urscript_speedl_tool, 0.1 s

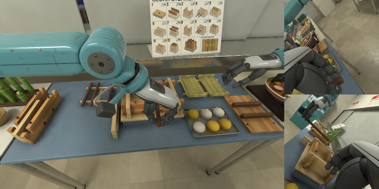R 340 290 358, -41 91 4, -91 -41 9, 30, tips 15 24 125, 24 70 126, 6 69 126. L 47 286 189, 2 100 0, -100 2 -8, 7, tips 14 -35 124, 24 -56 126, 7 -58 126. Base. Head -5 45. Camera 497, 0 70 71, 100 0 0

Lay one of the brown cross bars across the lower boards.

speedl(in_tool([0.000, 0.000, 0.000, 0.00, 0.00, 0.00]), a=5) # right
rq_move(174) # right
set_thumb([0.000, 0.000, 0.000]) # right
set_index([0.000, 0.000, 0.000]) # right
set_middle([0.000, 0.000, 0.000]) # right
speedl(in_tool([0.119, -0.125, 0.118, 0.00, 0.00, 0.00]), a=5) # left
rq_move(255) # left
set_thumb([0.022, 0.007, 0.005]) # left
set_index([0.000, 0.000, 0.000]) # left
set_middle([-0.005, 0.010, -0.005]) # left
set_base([0.000, 0.000, 0.00])
set_head([0.00, 0.00])
